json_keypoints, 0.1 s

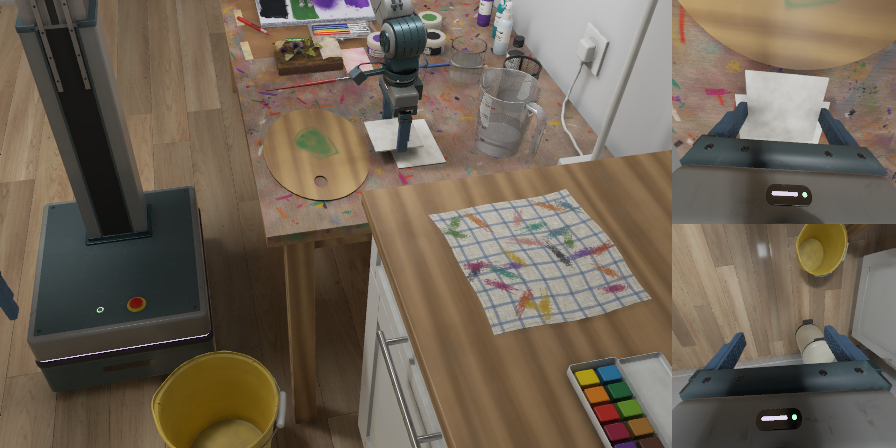R 710 -62 906, -4 7 -100, 3 100 7, 110. L 288 660 800, 0 0 -100, -100 0 0, 99. Camera 1356 294 1641, -69 16 -70, 21 98 2
{"right": {"points": [714.3, -70.6, 1025.2, 708.0, -126.7, 901.0, 712.3, 2.9, 910.2]}, "left": {"points": [288.2, 660.0, 920.2, 228.9, 659.7, 800.2, 347.7, 659.7, 800.3]}}

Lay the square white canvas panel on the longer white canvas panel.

{"right": {"points": [714.3, -71.1, 1025.1, 707.9, -127.2, 900.9, 712.1, 2.4, 910.1]}, "left": {"points": [288.4, 695.3, 907.3, 238.7, 695.6, 787.2, 338.7, 695.6, 787.4]}}
